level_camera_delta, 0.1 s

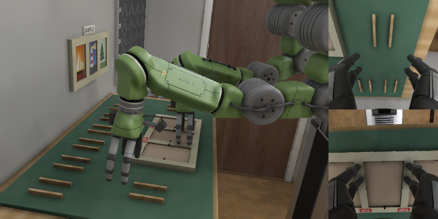R 110 442 952, 9 100 -2, -17 -1 -99, 102, tips 18 -59 147, 18 59 147, -18 59 147, -18 -58 147. L -74 393 641, -7 100 1, -15 0 -99, 108, tips 18 62 147, 18 -61 147, -18 -62 147, -18 62 147. Base. Camera 489, 2 35 94, 100 -7 0

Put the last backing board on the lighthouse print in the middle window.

R500500500500500500503t500498500i500501500m500501500r500498500 L500500500500500500499t500500500i500500500m500500500r500500500 B500500500
